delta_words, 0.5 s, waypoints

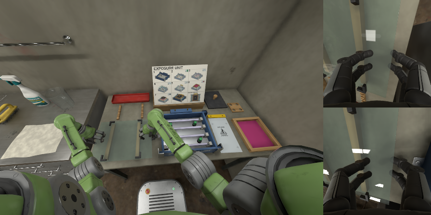R -106 727 323, -30 95 -3, 95 30 7, 45, tips 18 -23 144, 18 38 147, -18 38 147, -18 -21 143. L -427 725 299, 30 95 2, -95 30 -7, 39, tips 19 38 147, 18 -17 143, -18 -19 143, -18 36 147. Base. Camera 765, 0 78 63, 100 0 0

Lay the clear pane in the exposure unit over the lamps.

R right 2 up 82 tipaway 0 close 12t500500500i500483497m500483497r500504500 L right 10 up 78 away 2 tipaway 0 close 15t500485497i500502500m500505499r500479495 B500500500
